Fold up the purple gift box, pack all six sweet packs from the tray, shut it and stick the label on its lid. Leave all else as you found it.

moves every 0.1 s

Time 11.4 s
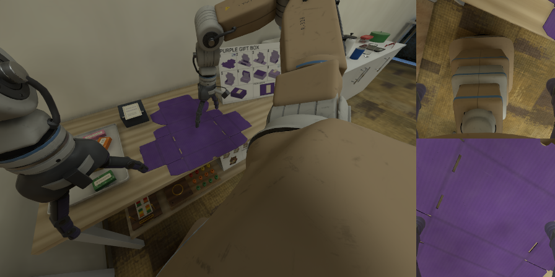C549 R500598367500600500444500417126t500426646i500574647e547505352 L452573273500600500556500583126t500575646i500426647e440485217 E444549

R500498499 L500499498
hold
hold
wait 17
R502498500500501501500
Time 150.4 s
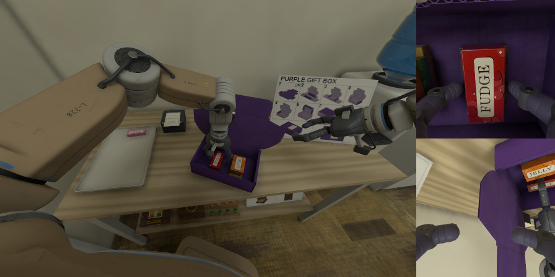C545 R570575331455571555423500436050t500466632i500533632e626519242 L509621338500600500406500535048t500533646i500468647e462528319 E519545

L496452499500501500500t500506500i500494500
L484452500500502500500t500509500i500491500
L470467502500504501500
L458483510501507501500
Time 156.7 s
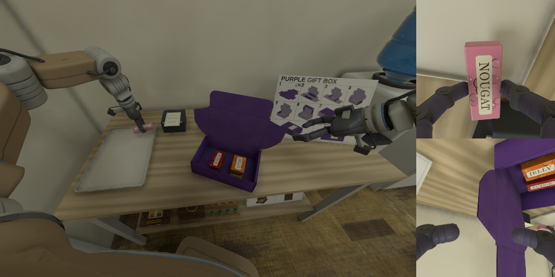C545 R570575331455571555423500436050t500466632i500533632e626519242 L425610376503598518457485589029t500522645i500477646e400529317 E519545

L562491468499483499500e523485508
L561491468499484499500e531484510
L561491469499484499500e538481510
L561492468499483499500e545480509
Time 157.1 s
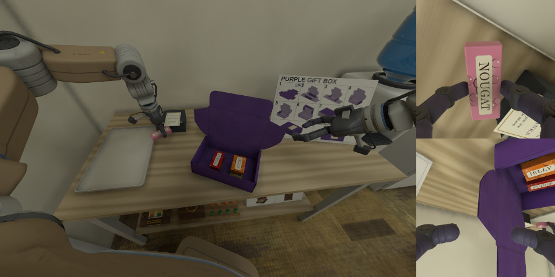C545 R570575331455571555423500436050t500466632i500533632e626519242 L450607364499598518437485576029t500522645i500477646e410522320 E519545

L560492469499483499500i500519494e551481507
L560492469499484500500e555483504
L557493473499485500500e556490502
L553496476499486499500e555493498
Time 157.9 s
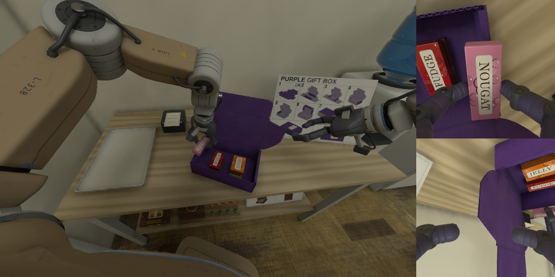C545 R570575331455571555423500436050t500466632i500533632e626519242 L496604343492598515411486543029t500522645i500477646e454514318 E519545

L540509482500491500500
L529520486500494500500
L515524493
L505522497
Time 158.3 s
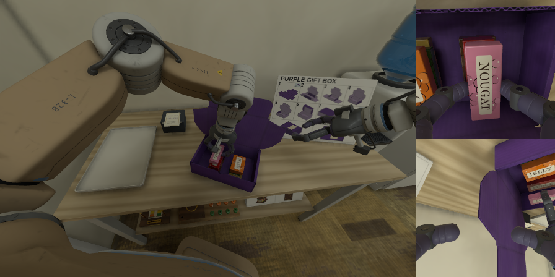C545 R570575331455571555423500436050t500466632i500533632e625519242 L509610338489598514407485533029t500522645i500477646e468520314 E519545

L499518499
L498514499t500492498i500515495
L498508499t500497500i500505499
Lt500501500i500499500
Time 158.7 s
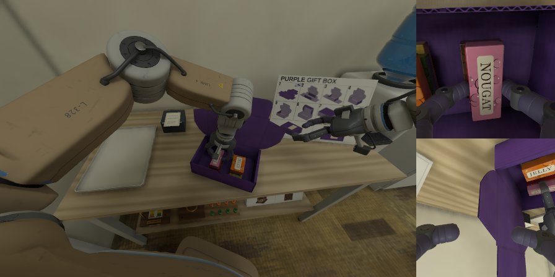C545 R570575331455571555423500436050t500466632i500533632e625519242 L509617338490598514407486533029t500523646i500477645e469524314 E519545

Lt500502500i500496501
Lt500504499i500494500
Lt500506499i500493500
L498499499t500506500i500495500
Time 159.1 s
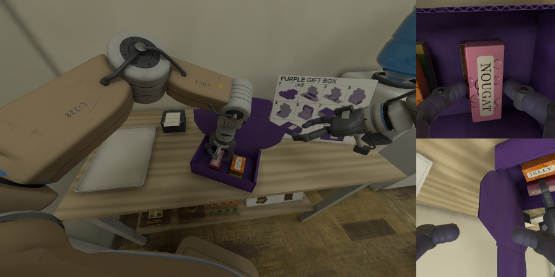C545 R570575331455571555423500436050t500466632i500533632e625519242 L509617338490598514407486534039t500528645i500472646e469524314 E519545

Lt500503501
L498496499
L499482499
L498467498t500503500i500498501
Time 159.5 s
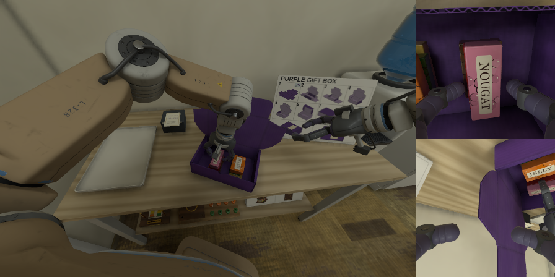C545 R570575331455571555423500436050t500466632i500533632e625519242 L509616338490598514407486534045t500531646i500469646e469522314 E519545

L496459492e494472493
L494462487e493468490
L495475490i500499500e496478492
L497490495
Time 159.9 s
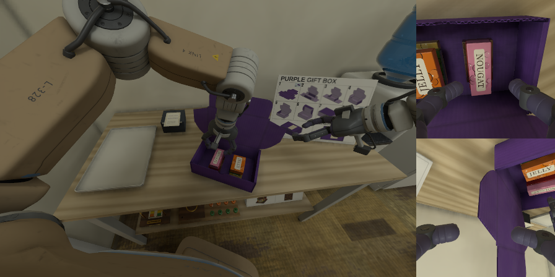C545 R570575331455571555423500436050t500466632i500533632e626519242 L508600335491598515407486534050t500534646i500468647e466511312 E519545

hold
hold
hold
hold
L497498499
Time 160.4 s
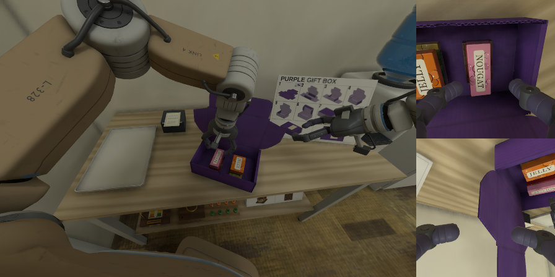C545 R570575331455571555423500436050t500466632i500533632e625519242 L508600334490598515407486534050t500534646i500467647e466511311 E519545

L496499500
hold
L498499499
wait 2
Li500499500
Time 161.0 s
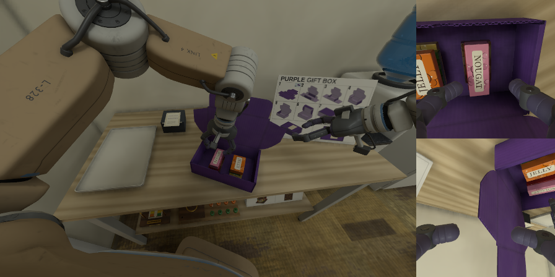C545 R570575331455571555423500436050t500466632i500533632e625519242 L507600334490598515407486534050t500534646i500467647e465511312 E519545

Lt500507502i500493502
Lt500517503i500479503
L498499499t500533501i500467501
Lt500531499i500467498
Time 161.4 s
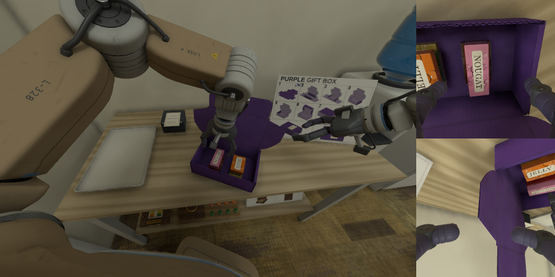C545 R570575331455571555423500436050t500466632i500533632e625519242 L507600334490598515407486534099t500558649i500442650e465511312 E519545

Li500477497
Lt500511497i500489497
Lt500506498
hold
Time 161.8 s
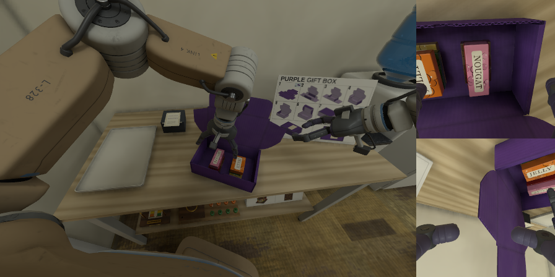C545 R570575331455571555423500436050t500466632i500533632e625519242 L507600334490598515407486534126t500575646i500426647e465511312 E519545

Lt500501500
L495498501501502498500t500492500i500507500
L480492507504511493500t500487500i500512500
L465487512507520487500t500488500i500512500
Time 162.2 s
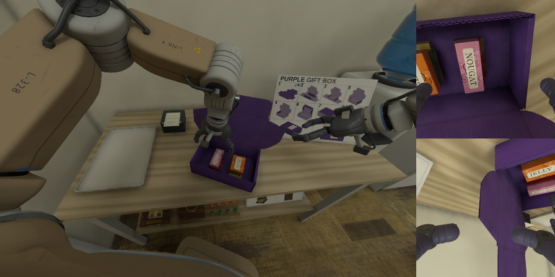C545 R570575331455571555423500436050t500466632i500533632e625519242 L502599337498598519410490543114t500566646i500435647e458509314 E519545

L458484514508525484500t500490500i500511500
L458484514509526484500t500493500i500511500
L458484515509525484500t500495500i500511500e406508497
L462485516509524484500t500495500i500511500e412516488
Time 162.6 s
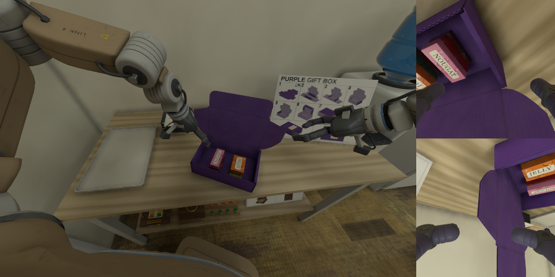C545 R570575331455571555423500436050t500466632i500533632e626519242 L489593342525593526427500569094t500557646i500447647e421507317 E519545

L472485526508523485500t500494500i500511497
L483485536508522486500t500493500i500512493
L489487541507521487500t500492499i500513487
R502503501500501500500t500506498i500495499 L490486543508521487500t500492498i500512486
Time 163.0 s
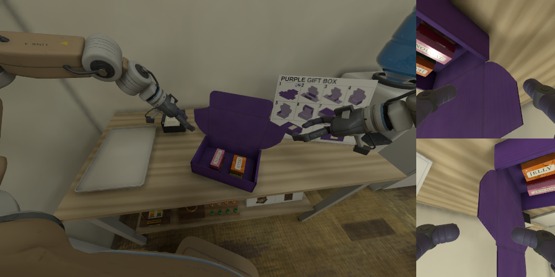C545 R570575331455571555423500437050t500466632i500533632e626519242 L481587358554581522457505590067t500548646i500465637e398517312 E519545

R506515507500505500500t500505498i500493498 L490486541508520487500t500492495i500510490
R505526514500507500500t500505499i500495499 L494487537508519488500t500492492i500508495
R488522520500505500500t500508500i500489500 L515495518506511493500t500490489i500510499
R472513521i500495500 L534502501503504497500t500488489i500510500
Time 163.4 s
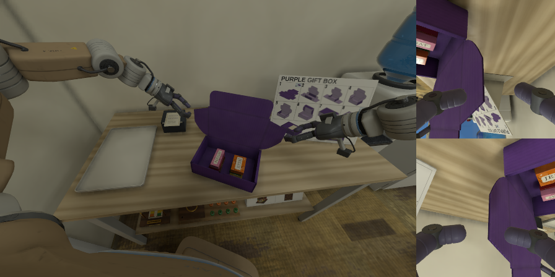C545 R568583338459571557419500442032t500475630i500524631e624523247 L483583370569571515478501597043t500536636i500476630e398522314 E519545

R469505517i500495500 L536504492t500490492i500505500
R477502512i500495500 L527502492t500500497i500505500
R488500505t500501500i500495500 L514500494t500502499i500505500
R496498500t500502500i500495500 Lt500501499
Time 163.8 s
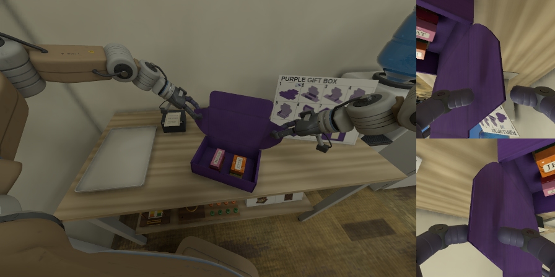C545 R560585342459571557418500442023t500479630i500518631e618524255 L493585368569571516478500597033t500532631i500482631e404523317 E519545

Rt500503500i500495500 Lt500497499i500505500
Rt500504500i500495500 Li500505500
R500499499t500504500i500495500 Li500505500
Rt500504500i500495500 Lt500492500i500505500
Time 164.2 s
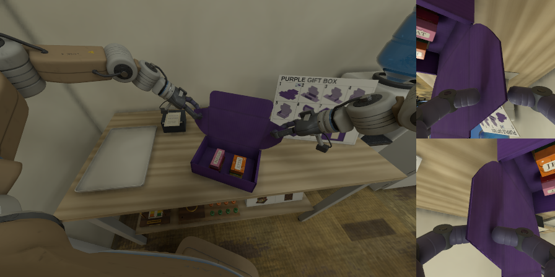C545 R560585342459571557418500442014t500483630i500513631e618524255 L493585368569571516477500597025t500529630i500488631e404523317 E519545

Rt500504500i500495500 Lt500492500i500505500
Rt500504500i500497500 Lt500492500i500505500
Rt500504500i500500499 Lt500494500i500505500
Rt500502499 Lt500495500i500505500
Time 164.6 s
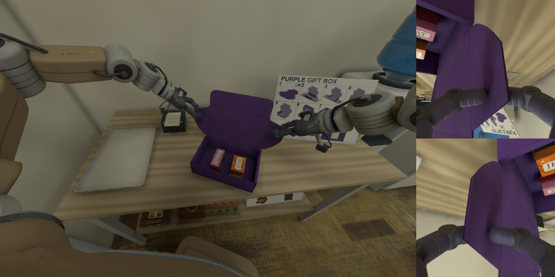C545 R560585342459571557418500442008t500487631i500511631e618524255 L492585368569571516477500597011t500520630i500493631e404523317 E519545

Rt500505496i500489494 Lt500495500i500501500
Rt500510492i500481488 Lt500499500i500501499
Lt500494496i500510493
Lt500489493i500518487
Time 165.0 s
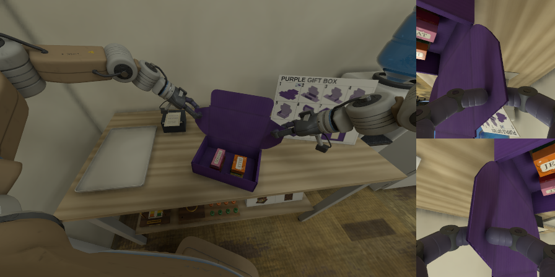C545 R560585342459571557419500442002t500489629i500508629e618524255 L493585368569571515478501597005t500517629i500495630e404523317 E519545

Rt500510493i500482488 Lt500492495i500513491
Rt500512492i500481487 Lt500494497i500510494
R501498498i500480486 Lt500493496i500511493
R501498498500502500500t500514491i500478485 L499498498500499500500t500491495i500514491e502497500
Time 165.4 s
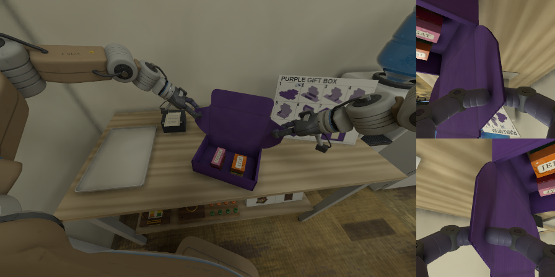C545 R560585342459571557419500442001t500489629i500507629e618524255 L493585368569571515478501597003t500516629i500496629e404523317 E519545

R500498497500505500500 L499498497500496500500t500490494i500516489
R500498495500507500500 L499498496500493500500t500488493i500518487
R500499495501508500500 L498498495500491500500t500487492i500519485
R499499495500511500500 L498498494500489500500
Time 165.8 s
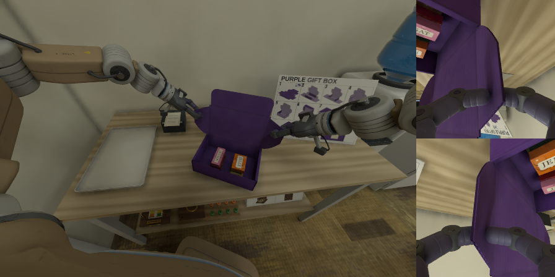C545 R559585341464570561414500450001t500490629i500507630e618524255 L492585366567571522469501595002t500515629i500496629e402522316 E519545

R496499492500517500500e491491506 L499499491500483500500t500485491i500523484
R494499490500523499500 L499499488500477500500
R491499489500525499500 L500499485500474500500
R490499491500525500500t500513491i500477482 L502499485500474500500
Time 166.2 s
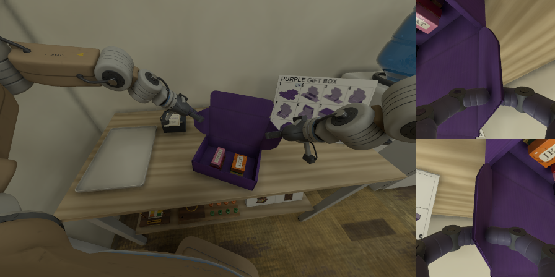C545 R556585338484571569403500478000t500490629i500507630e612520259 L492585362557571541441501581001t500514630i500496630e401521315 E519545

R489498493500523500500 L504499486500475500500t500485490i500523482
R487498495500522500500 L506499486500477501500e534479507
R485498497500518499500 L509499487500481501500
R485498499500514499500 L511499488501485500500t500488491i500520484
